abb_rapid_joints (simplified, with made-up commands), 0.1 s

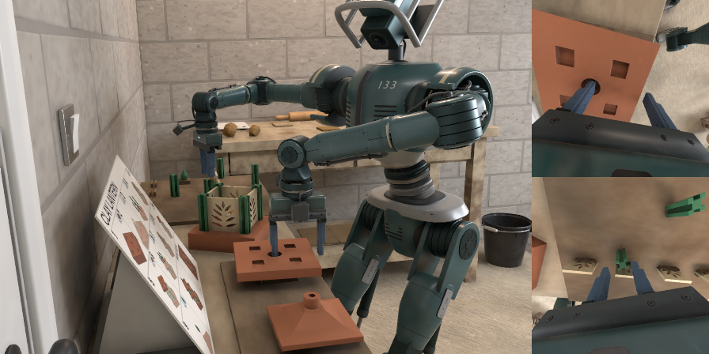R joints 81 86 -82 112 89 -89 -149, 369 -424 111, 1 0 -100, -9 -100 0, 38. L joints 94 36 -106 99 -89 76 -55, 465 146 62, 0 1 -100, -88 47 0, 85. Torso joints 394. Base. Camera 1089 965 479, -54 -81 -24, -83 56 -3
T_ROB_R: MoveAbsJ [80.9,86.4,-82.5,112.5,88.6,-88.5,-148.6], v10, fine, tool0;
T_ROB_R: g_MoveTo 37.5;
T_ROB_L: MoveAbsJ [93.7,35.7,-105.7,98.9,-89.5,76.4,-55.0], v10, fine, tool0;
T_ROB_L: g_MoveTo 85.0;
Set_torso [394.4];
Set_base [0.0,0.0,0.0];

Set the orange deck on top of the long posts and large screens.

T_ROB_L: MoveAbsJ [92.6,35.5,-106.2,98.6,-90.6,75.3,-54.9], v80, fine, tool0;
